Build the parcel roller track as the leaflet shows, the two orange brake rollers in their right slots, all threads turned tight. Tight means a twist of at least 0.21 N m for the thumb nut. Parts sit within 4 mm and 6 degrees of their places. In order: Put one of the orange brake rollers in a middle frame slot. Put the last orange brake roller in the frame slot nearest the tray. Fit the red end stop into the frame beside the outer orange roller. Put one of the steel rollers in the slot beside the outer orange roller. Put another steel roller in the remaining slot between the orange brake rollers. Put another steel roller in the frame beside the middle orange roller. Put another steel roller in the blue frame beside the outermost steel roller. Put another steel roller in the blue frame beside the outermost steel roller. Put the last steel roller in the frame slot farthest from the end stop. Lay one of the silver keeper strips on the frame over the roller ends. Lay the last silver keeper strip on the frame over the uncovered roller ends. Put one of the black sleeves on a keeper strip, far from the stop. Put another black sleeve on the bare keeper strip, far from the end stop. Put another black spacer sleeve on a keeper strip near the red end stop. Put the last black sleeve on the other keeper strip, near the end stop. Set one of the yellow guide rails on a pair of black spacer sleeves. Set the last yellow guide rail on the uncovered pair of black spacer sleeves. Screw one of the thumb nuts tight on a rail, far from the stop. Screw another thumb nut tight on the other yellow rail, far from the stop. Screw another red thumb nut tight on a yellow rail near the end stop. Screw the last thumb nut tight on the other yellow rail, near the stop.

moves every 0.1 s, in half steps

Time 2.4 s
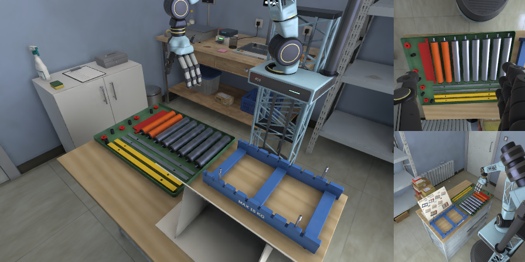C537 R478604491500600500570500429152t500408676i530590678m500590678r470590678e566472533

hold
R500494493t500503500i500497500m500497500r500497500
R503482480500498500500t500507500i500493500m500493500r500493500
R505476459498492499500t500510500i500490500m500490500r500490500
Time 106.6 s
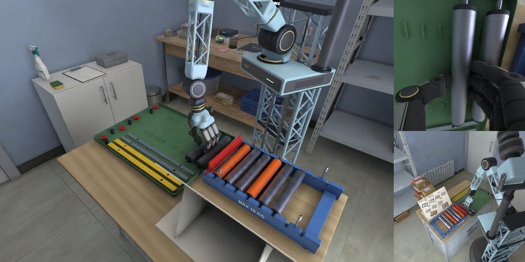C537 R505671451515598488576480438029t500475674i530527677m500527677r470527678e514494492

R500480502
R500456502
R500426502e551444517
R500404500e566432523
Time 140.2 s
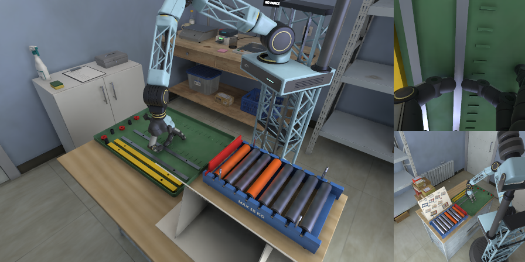C537 R457676452501600502563498577008t500482658i530608669m500513660r470609669e483523525

Rt500509495i500492505m500486492r500493504e497506505
hold
Ri500492504m500485492r500492505
R499498498
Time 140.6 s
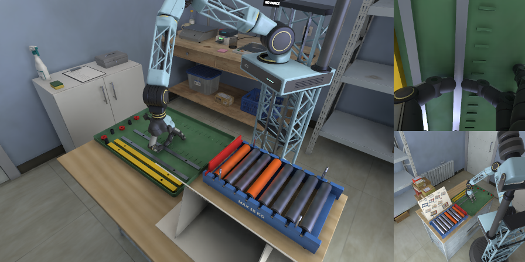C537 R458676452502600503563497577008t500482658i530605671m500513660r470607671e482524526

R499486498i500492505r500492505
R498474500i500492504m500485491r500494503
R500460500
R500444500
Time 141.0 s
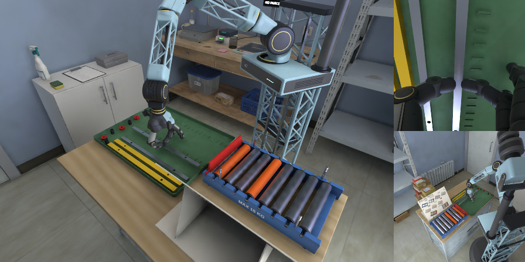C537 R457670452501600502563498577008t500482659i530596676m500513661r470599674e484520528

R500424500i500498501r500497501
R502404499
R505386495r500496502
R521388481
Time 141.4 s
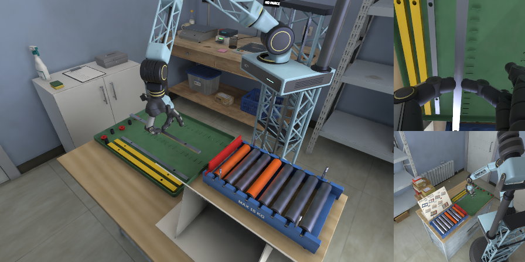C537 R458648451500600501563499577008t500482659i530594676m500513661r470596676e491507533

R550408457
R576440435
R590472420
R596494415500502500500e517492434
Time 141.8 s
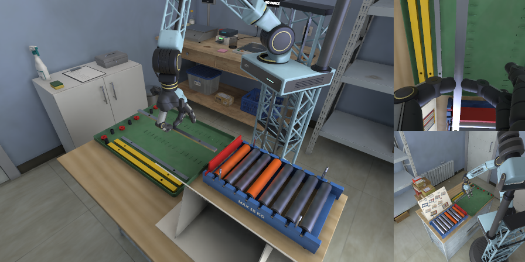C537 R475637437500600502564499577008t500482659i530594677m500513661r470595677e499498526

R596500413
R598500413
R598498415
R598498415
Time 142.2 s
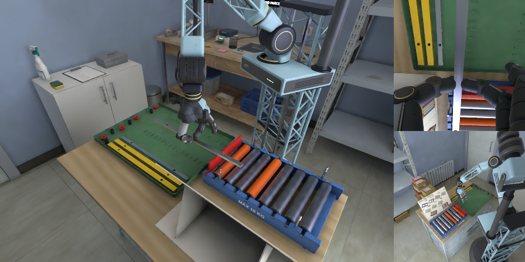C537 R496637418500600502564499577008t500482659i530594677m500513661r470595677e503497510

R598498415
R598500415498502500500
R598500415
R598498415
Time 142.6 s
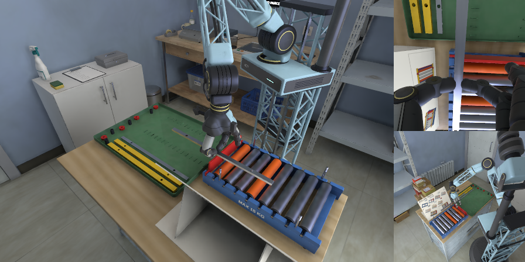C537 R515638401500600501565499576008t500482659i530594677m500513661r470595677e510498493

R598498415
R596498415498500500500
R595498417
R587502423
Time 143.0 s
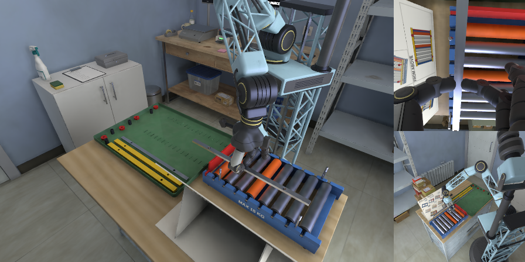C537 R539638381500600501565499576008t500482659i530594677m500513661r470595677e518502476

R574510434
R555520454e518528453
R532530473
R514526487
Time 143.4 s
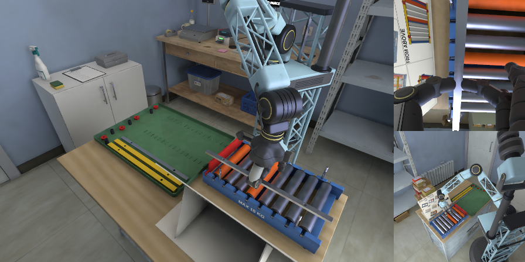C537 R549643372500600501565499576008t500482659i530594677m500513661r470595677e523508464

hold
R502500500
R500498502498500500500
hold
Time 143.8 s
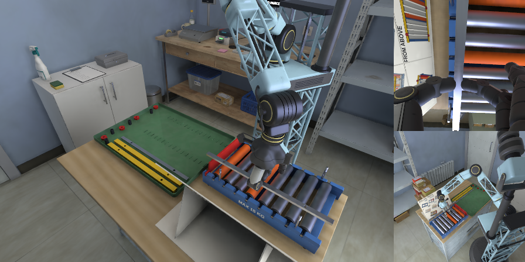C537 R549644371500600500565500576008t500482659i530594677m500513661r470595677e523509463

hold
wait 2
R500496502
hold
hold
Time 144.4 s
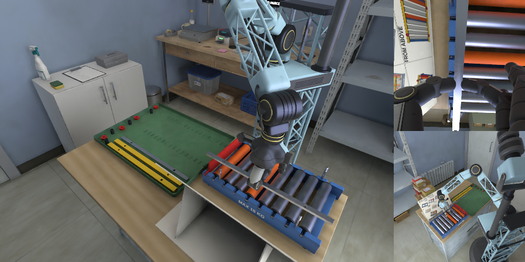C537 R549643372500600500565500576008t500482659i530594677m500513661r470595677e523508464

hold
R494504492
R487510486
R484512483
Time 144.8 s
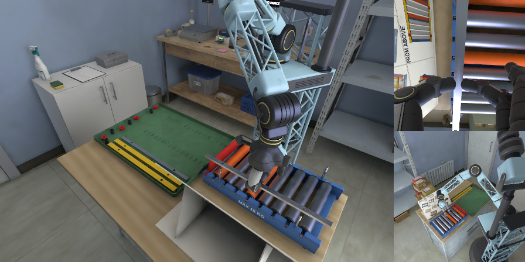C537 R548645370500600500565500576008t500482659i530594677m500513661r470595677e522510463

R485510484
R492504490500500502500
hold
hold
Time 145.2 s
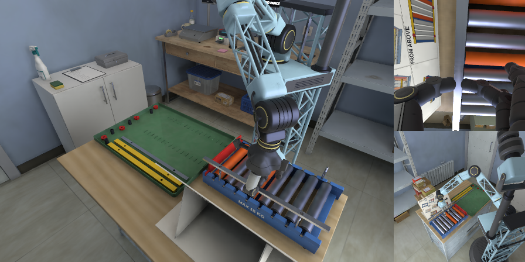C537 R546646368500600500565500576008t500482659i530594677m500513661r470595677e522512461

hold
R500502502
R500506502
R500510502
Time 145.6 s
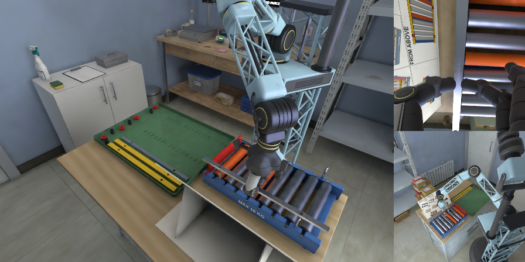C537 R546647368500600500565500576008t500482659i530594677m500513660r470595677e522512461

R500510502
R500506502
R498500501
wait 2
R500498500
R502500500
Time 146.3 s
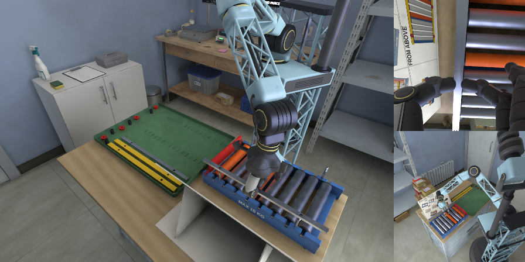C537 R546648368500600500565500576008t500482659i530594677m500513660r470595677e522513460

R502508500
R502518500
R500522500
R500520500
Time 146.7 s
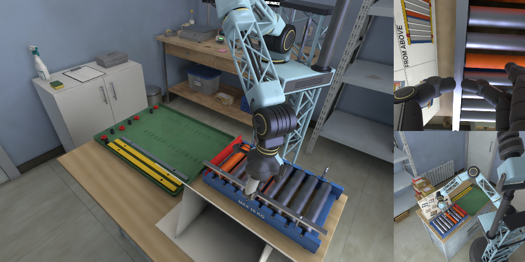C537 R546651368500600500565500576008t500482659i530594677m500513660r470595677e522515459

R500510500
hold
hold
R500508502502502499500t500508495m500487492
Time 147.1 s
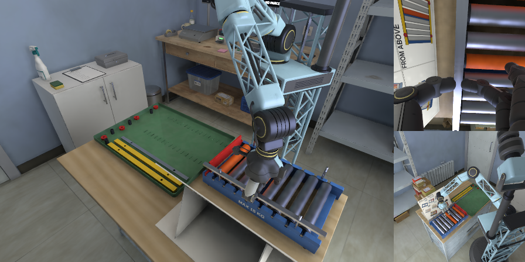C537 R546653368500600500565500576008t500482659i530594677m500513660r470595677e522516458

R500518500503502497500t500506497m500490494r500499500
R500524500503500497500t500505497m500492495
R498522500503500497500t500504498m500494496
R498520500t500503498i500503499m500495497r500503498
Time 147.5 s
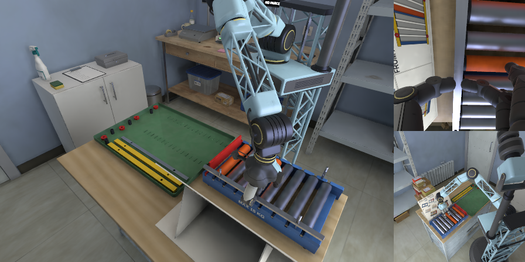C537 R546657368502600502565497576008t500481659i530594677m500513660r470594677e520520457

R500520500502500499500i500507497m500496497r500507497
R500518500t500502499i500510495m500497498r500511495
R500516502i500511494r500511494
R501514502t500501499i500513493r500510494
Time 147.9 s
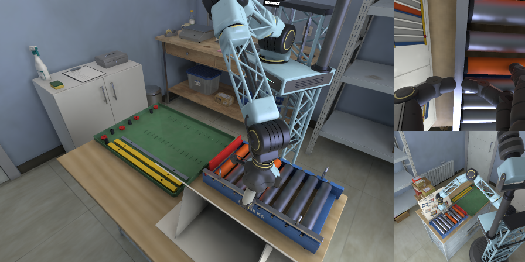C537 R546661368503600505565494576008t500482659i530602673m500513660r470604672e520524455

Ri500510494m500497498r500509495
Ri500508495r500507495
Ri500506496m500498499r500505496
R500500500498500501500i500505496r500504497
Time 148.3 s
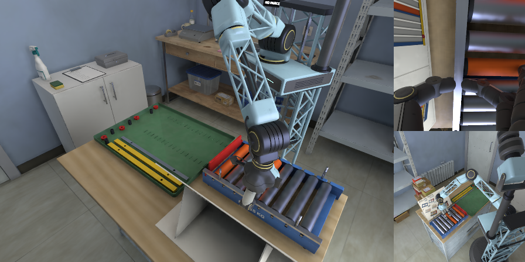C537 R546662368503600504565495575009t500481658i530613667m500513660r470613666e520524455

Ri500503497r500504497
Ri500503498
Rr500501499
Ri500501499
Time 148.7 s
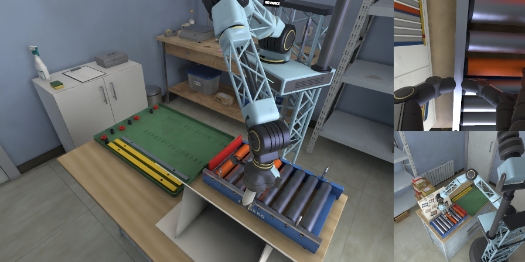C537 R546662368503600503565496576009t500481658i530619662m500513660r470617663e520524455

Rt500501500m500499500
Rt500499500i500502498m500501500r500499500
Ri500504497
Ri500502498
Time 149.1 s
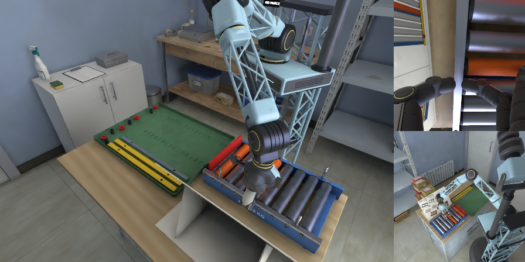C537 R546662368503600503565496576009t500481658i530615665m500514660r470616663e520524455

Rt500498500i500505496m500503500r500502499
Ri500505496m500504500r500504498
Rt500499500i500506495r500505497
Ri500504496r500505496
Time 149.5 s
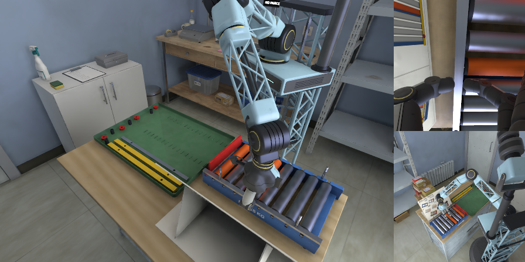C537 R546662368503600503565496576014t500480658i530621660m500517660r470621660e520524455

R500486502
R500464500t500501500i500504497r500502498
R500436500t500497500i500503497m500503500r500503497
R498414501t500494500i500504496m500507500
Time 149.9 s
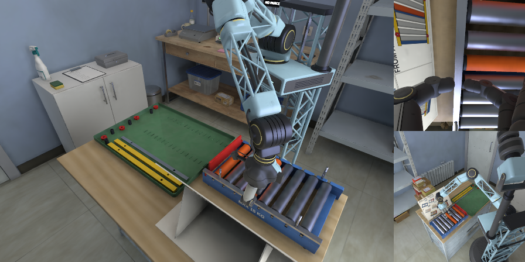C537 R546655367503600503565496576016t500480658i530623659m500518660r470622660e521519457

R484402513t500490500i500502498m500510500
R464398530t500488501m500511500r500504496e485444560
R433422551t500488501m500511501
R408460572500500500500t500488506m500511506
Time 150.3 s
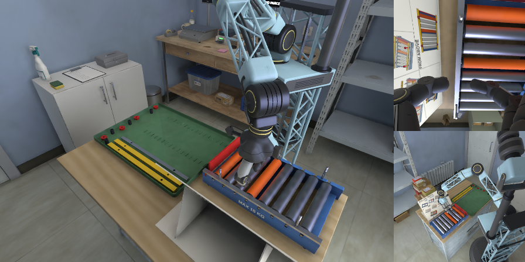C537 R538635373502600503565497576039t500468659i530625657m500530660r470622659e518507470

R395490583t500488511m500512511
R390498586t500489514m500510514
R390500586500498500500t500491512m500509512
R392500584
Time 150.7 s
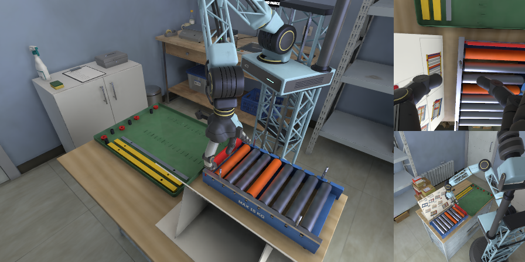C537 R515633391502600502565497576068t500454673i530625657m500545675r470622659e509502488

R394500585
R392500584
R392500584500500502500
R392500584t500500499e470502579
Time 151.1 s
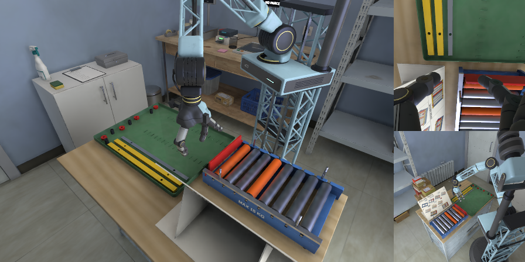C537 R491634410502600501564498577073t500451676i530625657m500547678r470622659e502500505

R394500585
R394500585500500500500t500499500
R395500583
R394500585500500502500
